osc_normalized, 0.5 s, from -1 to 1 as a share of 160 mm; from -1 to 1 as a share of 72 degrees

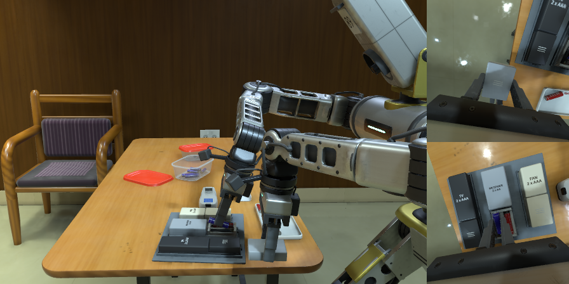R 481 -7 51, 31 -5 -95, -17 -99 0, 13. L 409 160 64, 10 -2 -99, -17 -99 0, 53. Base. Camera 593 825 438, -11 -97 -23, -99 12 0

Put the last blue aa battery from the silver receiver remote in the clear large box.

[0.022, -0.387, 0.165, 0.017, 0.035, -0.036, 0.84, 0.000, 0.000, 0.000, 0.000, 0.000, 0.000, 0.22, 0.000, 0.000, 0.000]
